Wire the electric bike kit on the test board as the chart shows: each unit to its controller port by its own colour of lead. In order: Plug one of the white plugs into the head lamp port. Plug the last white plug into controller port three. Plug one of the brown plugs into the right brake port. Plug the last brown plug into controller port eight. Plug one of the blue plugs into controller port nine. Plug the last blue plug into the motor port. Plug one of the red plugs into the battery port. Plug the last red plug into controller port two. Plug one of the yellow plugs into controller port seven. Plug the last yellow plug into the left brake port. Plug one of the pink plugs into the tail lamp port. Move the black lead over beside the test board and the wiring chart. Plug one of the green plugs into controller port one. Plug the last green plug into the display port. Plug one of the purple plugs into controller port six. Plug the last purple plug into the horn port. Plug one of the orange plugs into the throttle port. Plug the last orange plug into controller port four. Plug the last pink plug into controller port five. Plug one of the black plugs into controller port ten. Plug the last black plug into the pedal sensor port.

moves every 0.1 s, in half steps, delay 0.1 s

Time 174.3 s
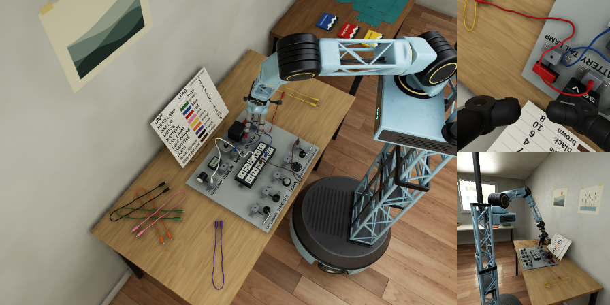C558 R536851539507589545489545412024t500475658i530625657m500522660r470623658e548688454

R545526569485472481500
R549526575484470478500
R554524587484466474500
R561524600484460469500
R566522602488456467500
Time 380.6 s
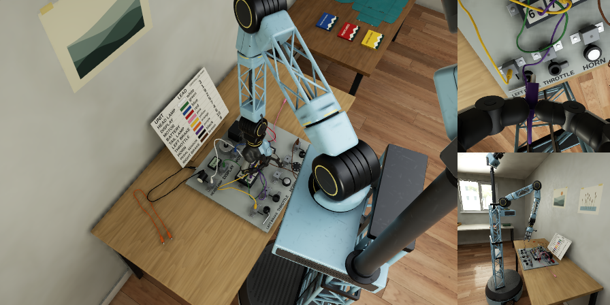C558 R533850451514598486587495549005t500483659i530596676m500511661r470593677e521667476

R526502511493510496500t500509495m500487493r500501499e399516434
R531508518489516494500e405534444
R540518528481524493500t500509494r500502500e434556475
R548524534477528492500t500510493m500485491e474566511
R554532539471532494500t500512492i500501499m500482489r500501500e513574548
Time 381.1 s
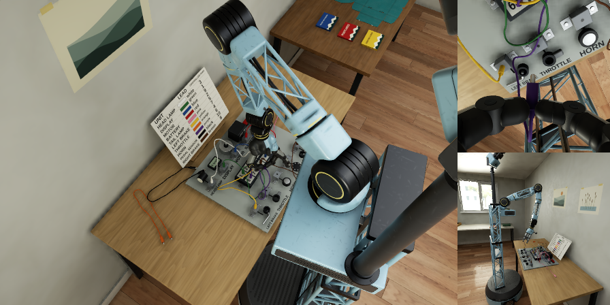C558 R541852456514595472594496534005t500484659i530594677m500511661r470594676e500674465

R553544546468538497500t500513491m500480487e539594572
R551554549462542498500t500515490m500477484
R550562551461544502500t500517489m500475482
R551566549461544505500m500474482
R546570542468540506500
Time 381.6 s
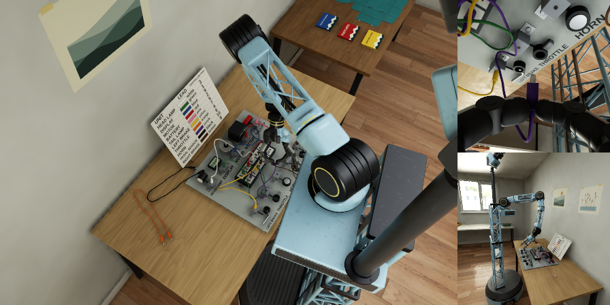C558 R554865468499580440600500498005t500484659i530594676m500512661r470595676e511700483

R536572535476532508500
R518562518487518507500
R504546505
R497526501
hold
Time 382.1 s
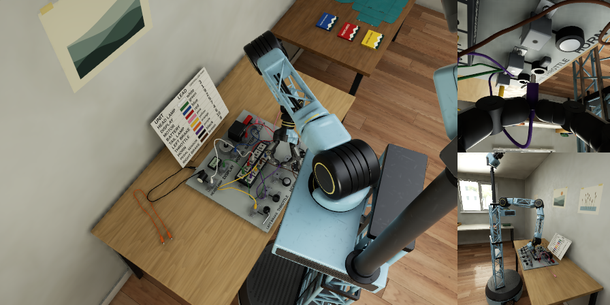C558 R561880473484569430598502479005t500484659i530595676m500511661r470595676e530726495

Rt500514490i500499501m500479486r500498500
Rt500510493i500496502m500484490r500496502
R498500499t500508494i500497502m500487492r500497501
Ri500499500r500500501
R498500499i500501499r500502499
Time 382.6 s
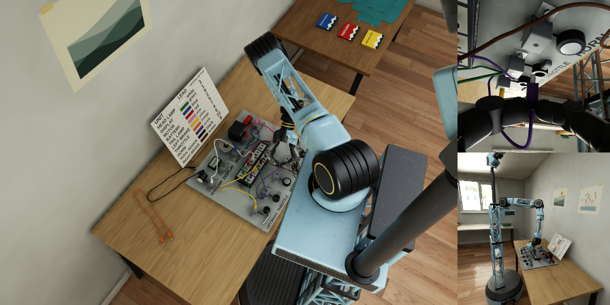C558 R560880473484570430598502479005t500484659i530592678m500511661r470591678e531727495

hold
hold
hold
R499516497494502499500
R498532495488502498500
R498542490485500499500t500509494i500502500m500486492r500501500
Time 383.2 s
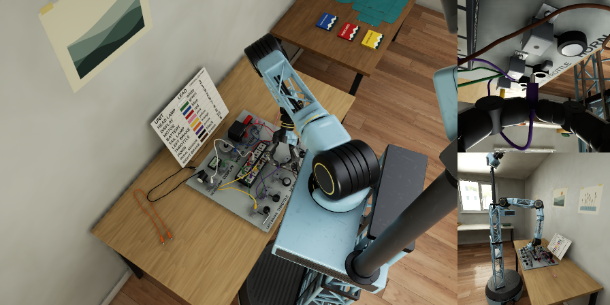C558 R560883473483568428598501478005t500483659i530593676m500511661r470594677e531729495

R497538492487500500500
R499522493491500500500i500501500m500487492
R501508498
hold
hold
